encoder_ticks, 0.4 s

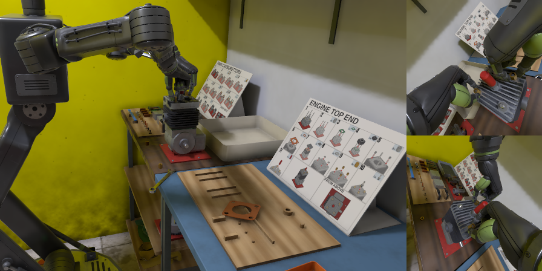R joints 109 38 -114 118 62 -39 57, 461 -33 239, 6 11 -99, 75 65 12, 0, tips 15 36 124, 16 59 125, 7 44 66, -10 40 58, -21 40 53. L joints 74 34 -69 102 62 -66 30, 531 41 239, 2 -8 -100, -80 60 -7, 0, tips 14 -36 124, 17 -58 126, 7 -43 67, -10 -41 58, -21 -40 53. Torso joints 471. Base. Camera 112 -1225 559, 34 87 -35, 94 -35 4
3284,2485,756,3396,2753,1601,2695,0,15,36,124,16,59,125,7,44,66,-10,40,58,-21,40,53,2892,2432,1260,3205,2756,1294,2388,0,14,-36,124,17,-58,126,7,-43,67,-10,-41,58,-21,-40,53,471,0,0,2048

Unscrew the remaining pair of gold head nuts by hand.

3266,2513,744,3304,3156,1747,2104,0,15,47,121,18,45,121,7,45,63,-10,42,56,-22,42,51,2888,2381,1246,3259,2562,1128,2718,0,18,-48,120,19,-43,120,7,-44,64,-11,-42,57,-21,-40,52,471,0,0,2048
